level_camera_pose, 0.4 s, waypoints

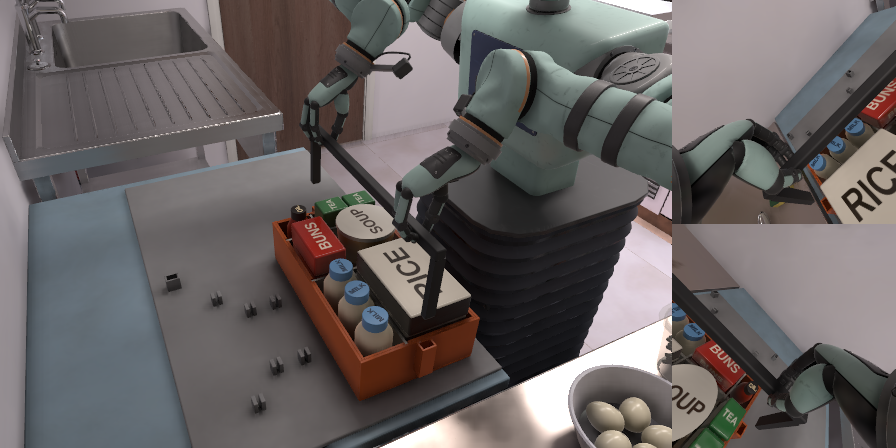R -14 388 777, -1 100 -1, -90 -1 -43, 10, tips 11 27 104, 14 49 105, 3 50 105. L 104 387 524, -1 100 0, 90 1 43, 10, tips 14 -26 104, 19 -48 105, 4 -49 105. Base. Camera 649, 0 59 81, 100 0 0
R496597444499600499410499457010t500500500i500500500m500500500 L526597381499600500590501543010t500500500i500500500m500500500 B500500500

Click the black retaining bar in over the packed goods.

R498607445500600500410500457000t504527488i503481491m500494498 L527607381500600500590500543000t502475489i498516493m500511494
